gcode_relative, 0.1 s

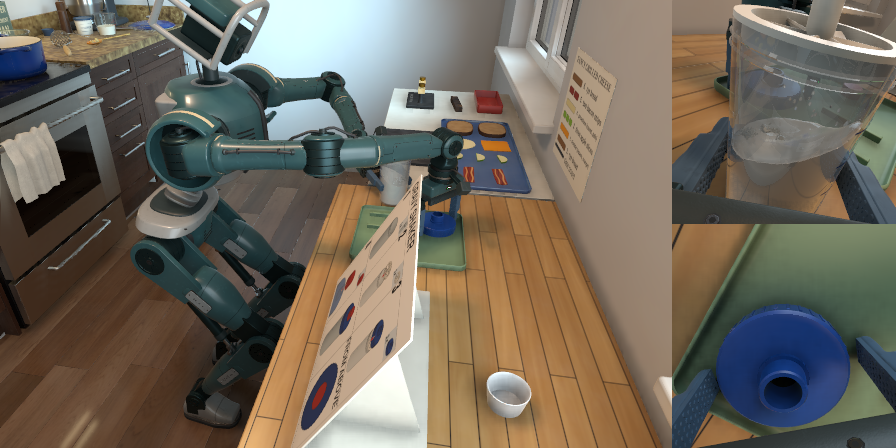R 610 -76 18, 1 -1 -100, -68 -73 0, 110. L 493 55 54, 57 -80 -20, -81 -58 -1, 77. Base. Camera 544 -1151 643, -15 84 -52, 98 18 1

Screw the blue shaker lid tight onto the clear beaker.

T1 G91 G1 X0.0 Y0.0 Z0.0 A0.0 B0.0 C0.0 S69.9
T2 G91 G1 X0.0 Y0.0 Z0.0 A0.0 B0.0 C0.0 S66.8
